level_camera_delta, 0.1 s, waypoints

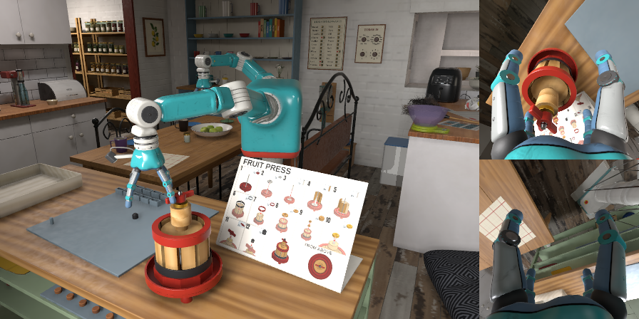R -191 313 1953, 0 100 0, -15 0 -99, 126, tips 0 -73 123, 72 0 123, 0 72 123, -72 0 123. L -233 377 859, 0 100 -1, -85 0 53, 126, tips 0 73 123, 73 0 123, 0 -77 121, -72 0 123. Base. Camera 632, 0 31 95, 100 0 0

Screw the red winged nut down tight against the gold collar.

R500500501 L488501512501501496499t500501500i500500501m500502501r500500500 B500500500
